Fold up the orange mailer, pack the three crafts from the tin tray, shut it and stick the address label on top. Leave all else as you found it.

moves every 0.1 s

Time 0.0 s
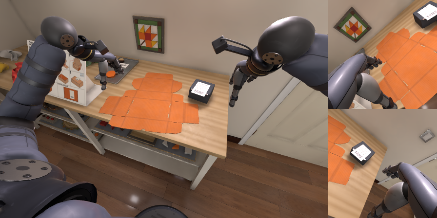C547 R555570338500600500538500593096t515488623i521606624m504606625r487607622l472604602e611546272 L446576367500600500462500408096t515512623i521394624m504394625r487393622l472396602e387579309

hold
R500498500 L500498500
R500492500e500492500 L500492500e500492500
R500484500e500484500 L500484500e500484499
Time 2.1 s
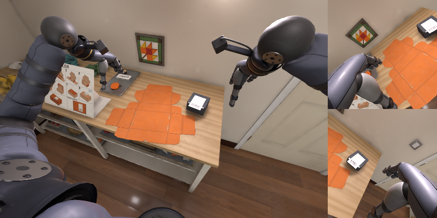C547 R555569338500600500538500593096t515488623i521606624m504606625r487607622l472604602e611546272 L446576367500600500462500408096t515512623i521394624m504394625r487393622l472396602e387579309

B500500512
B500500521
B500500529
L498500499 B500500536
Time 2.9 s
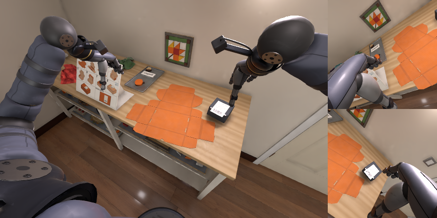C547 R555570338500600500538500593096t515488623i521606624m504606625r487607622l472604602e610546273 L446576367500600500462500408096t515512623i521394624m504394625r487393622l472396602e387579309

B500500567
R499499500 B500500570
L499499499 B500500574
B500500578
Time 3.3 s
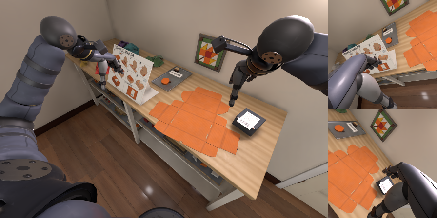C547 R555569338500600500538500593096t515488623i521606624m504606625r487607622l472604602e610545273 L446576367500600500462500408096t515512623i521394624m504394625r487393622l472396602e387579309

R499500499 B500500580
B500500581
B500500582
B500500582
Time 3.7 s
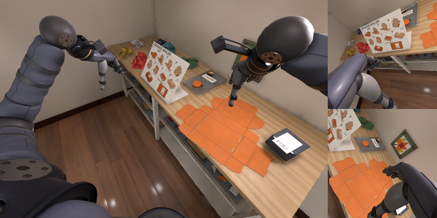C547 R555570338500600500538500593096t515488623i521606624m504606625r487607622l472604602e610546273 L446576367500600500462500408096t515512623i521394624m504394625r487393622l472396602e387579308

B500500581
B500500579
B500500577
B500500573
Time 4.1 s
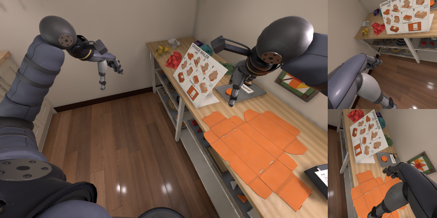C547 R555570338500600500538500593096t515488623i521606624m504606625r487607622l472604602e610546273 L446576367500600500462500408096t515512623i521394624m504394625r487393622l472396602e387579309

B500500569
B500500564
B500500559
B500500553
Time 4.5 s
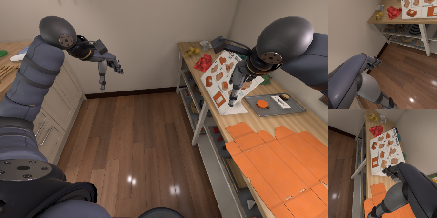C547 R555570338500600500538500593096t515488623i521606624m504606625r487607622l472604602e610545273 L446576367500600500462500408096t515512623i521394624m504394625r487393622l472396602e387579309

B500500547
L501500500 B500500540
R502500499 B500500532
B500500524
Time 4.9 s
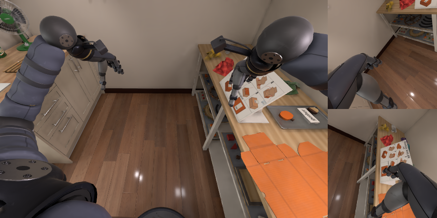C547 R555569338500600500538500593096t515488623i521606624m504606625r487607622l472604602e610546274 L446576367500600500462500408096t515512623i521394624m504394625r487393622l472396602e386579308

L502499500 B500500517
R502500499 B500500509
B502500502
B509500499
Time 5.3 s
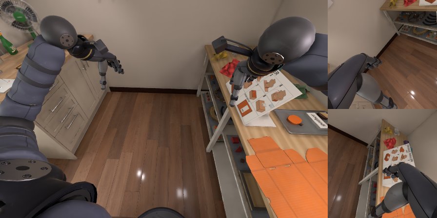C547 R555569338500600500538500593096t515488623i521606624m504606625r487607622l472604602e611546273 L446575367500600500462500408096t515512623i521394624m504394625r487393622l472396602e387579309

B519500499
B530500499
B539500499
L502502504 B547500499
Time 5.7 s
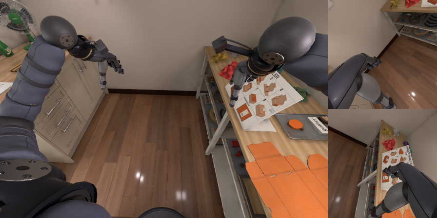C547 R555569338500600500538500593096t515488623i521606624m504606625r487607622l472604602e611546273 L446575367500600501462501408096t515512623i521394624m504394625r487393622l472396602e387579310

B554500499
B559500499
R500500501 B563500499
B566500499
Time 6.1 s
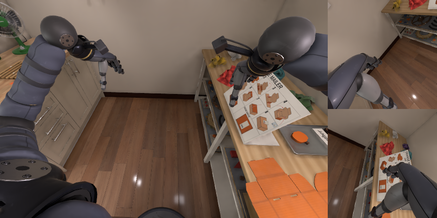C547 R555569338500600500538500593096t515488623i521606624m504606625r487607622l472604602e611546273 L446575367500600500462500408096t515512623i521394624m504394625r487393622l472396602e387579310

B567500499
B566500499
B564500499
B560500499
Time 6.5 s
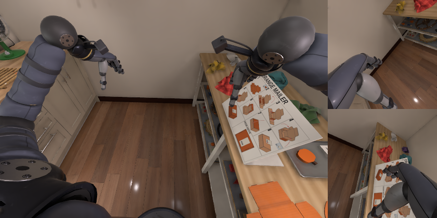C547 R555570338500600500538500593096t515488623i521606624m504606625r487607622l472604602e611546272 L446576367500600500462500408096t515512623i521394624m504394625r487393622l472396602e387579309

B555500499
B548500499
B540500499
B531500499
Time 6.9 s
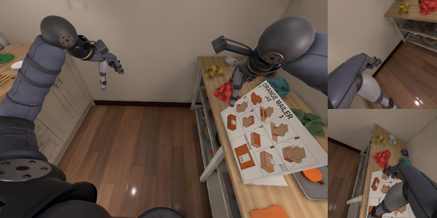C547 R555570338500600500538500593096t515488623i521606624m504606625r487607622l472604602e610545271 L446576367500600500462500408096t515512623i521394624m504394625r487393622l472396602e387579308

B522500499
B512500500
B503500499
B499500493
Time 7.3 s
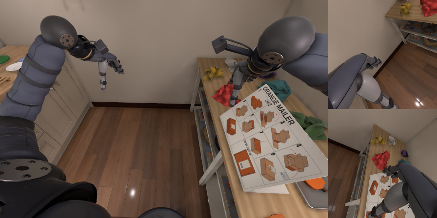C547 R555570338500600500538500593096t515488623i521606624m504606625r487607622l472604602e610545272 L446576367500600500462500408096t515512623i521394624m504394625r487393622l472396602e387579308

B499500485
B500500477
R503501501 L503501502 B500500469
B500500462
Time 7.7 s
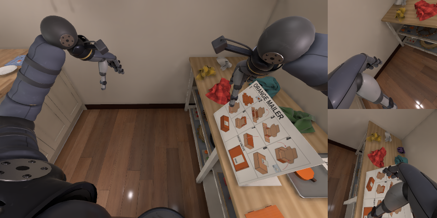C547 R555569338500600500538500593096t515488623i521606624m504606625r487607622l472604602e611546272 L447576367500600500462500408096t515512623i521394624m504394625r487393622l472396602e387579309

B500500455
B500500449
R501499499 L501499499 B500500443
B500500438
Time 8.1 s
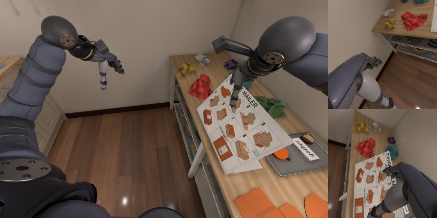C547 R556569338500600500538500593096t515488623i521606624m504606625r487607622l472604602e611546272 L447576367500600500462500408096t515512623i521394624m504394625r487393622l472396602e388579310

B500500433
B500500429
B500500425
R500500498 B500500422
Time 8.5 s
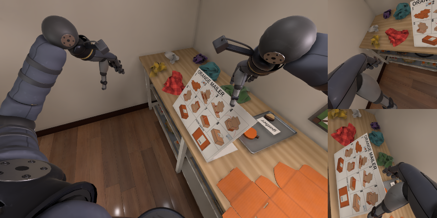C547 R556569338500600500538500593096t515488623i521606624m504606625r487607622l472604602e611546272 L447576367500600500462500408096t515512623i521394624m504394625r487393622l472396602e387579309

B500500420
R501500499 B500500418
B500500417
B500500418
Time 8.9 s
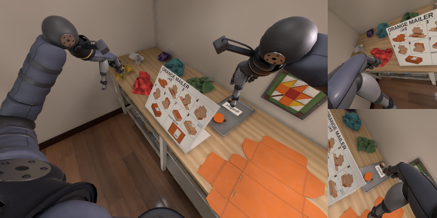C547 R556570337500600500538500593096t515488623i521606624m504606625r487607622l472604602e611546272 L447576367500600500462500408096t515512623i521394624m504394625r487393622l472396602e387579309

B500500419
B500500420
B500500422
B500500426
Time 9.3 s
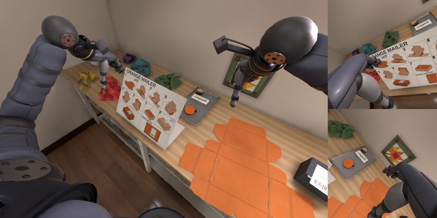C547 R556569337500600500538500593096t515488623i521606624m504606625r487607622l472604602e611546272 L447576367500600500462500408096t515512623i521394624m504394625r487393622l472396602e387579309

B500500430
B500500434
B500500439
R499500500 B500500445
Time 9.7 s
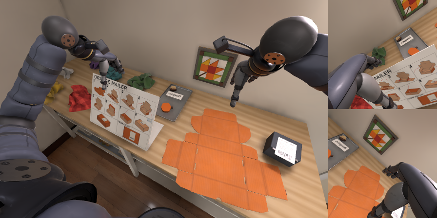C547 R556569337500600500538500593096t515488623i521606624m504606625r487607622l472604602e611546272 L447576367500600500462500408096t515512623i521394624m504394625r487393622l472396602e387579309

B500500452
B500500458
R499499500 B500500465
L499500499 B500500472
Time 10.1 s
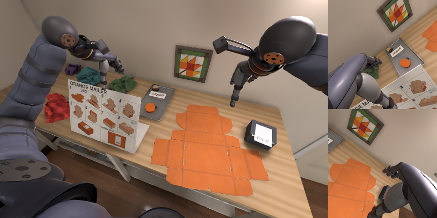C547 R556570338500600500538500593096t515488623i521606624m504606625r487607622l472604602e611546272 L447576367500600500462500408096t515512623i521394624m504394625r487393622l472396602e387579309

B500500480
R499500500 B500500487
R498500501 L498500500
hold
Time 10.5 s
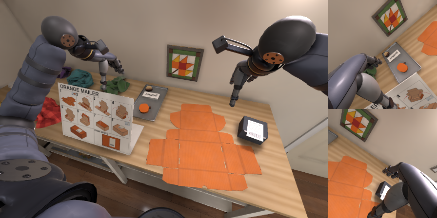C547 R555569338500600500538500593096t515488623i521606624m504606625r487607622l472604602e611546272 L446576367500600500462500408096t515512623i521394624m504394625r487393622l472396602e387579309

hold
hold
hold
hold
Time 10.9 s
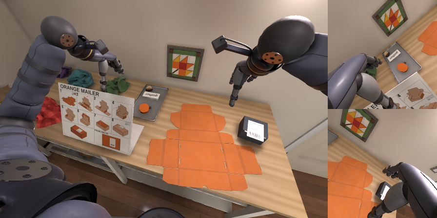C547 R555569338500600500538500593096t515488623i521606624m504606625r487607622l472604602e611545272 L446576367500600500462500408096t515512623i521394624m504394625r487393622l472396602e387579309

L485503503498499501500t500492501i500508501m500508500r500509500l500506503e486488489
L468506507495498502500t500489501i500512501m500512500r500512500l500509505e479482482
L458507509494497502500t500488501i500513501m500512500r500512500e482486482
L455509510493496502500t500488500i500511500m500512500r500512500l501506503
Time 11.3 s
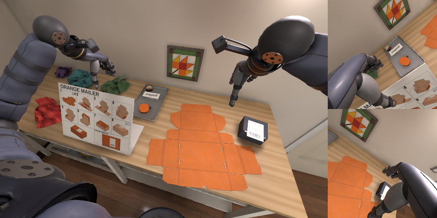C547 R555569338500600500538500593096t515488623i521606624m504606625r487607622l472604602e611546272 L435578369498600494465494407081t515501624i521406626m504405625r488405622l472403606e381574303

L457510510493496502500t500488500i500511500m500512500r500512500l501509503
L461510510494497502500t500488500i500510500m500512500r500512500l501510502
L470512507495498502500t500488500i500511500m500512500r500512500l500511501
L480514504497498502500t500489500i500512500m500512500r500512500l500512500
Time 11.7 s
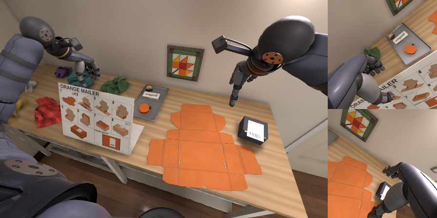C547 R555570338500600500538500593096t515488623i521606624m504606625r487607622l472604602e611546272 L419582373496599485469485406056t515489624i521418626m504418625r488418622l473414609e378572299

L490519502t500491500i500511500m500511500r500510500l500512500
L497524500t500492500i500506500m500505500r500505500l500505500
L500530500t500498500i500503500m500503500r500503500l500505500
L500532500t500497500
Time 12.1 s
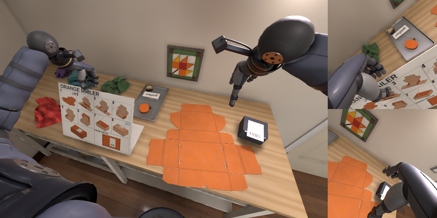C547 R555569338500600500538500593096t515488623i521606624m504606625r487607622l472604602e611546272 L415593374495599484470483406032t515477625i521430626m504429625r488429622l473426609e378579297

L501527500t500496499i500504499m500503499
L501519500t500498500i500501500m500501500
L500510500
Li500498500
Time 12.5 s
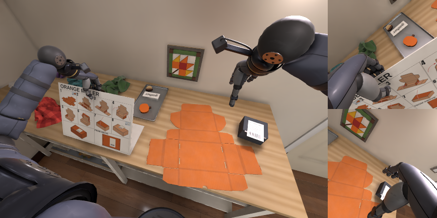C547 R555569338500600500538500593096t515488623i521606624m504606625r487607622l472604602e611546272 L415602374495598484470483406028t515475624i521432625m504431625r488430622l473428609e379584294

hold
Lt500496500i500505500m500504500r500504500l500504500
Lt500495500i500505500m500505500r500505500l500505500
Lt500495500i500505500m500505500r500505500l500505500
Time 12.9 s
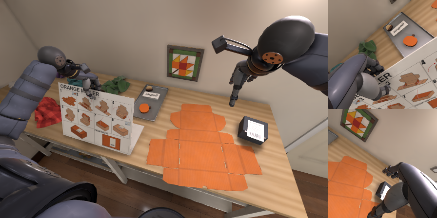C547 R555569338500600500538500593096t515488623i521606624m504606625r487607622l472604602e611546272 L415602374495599484470483406021t515472624i521435625m504435625r488434622l473432609e379584294

Lt500495500i500505500m500505500r500505500l500505500
Lt500496500i500505500m500505500r500505500l500505500
Lt500495500i500505500m500505500r500505500l500505500
Lt500495500i500505500m500505500r500505500l500505500
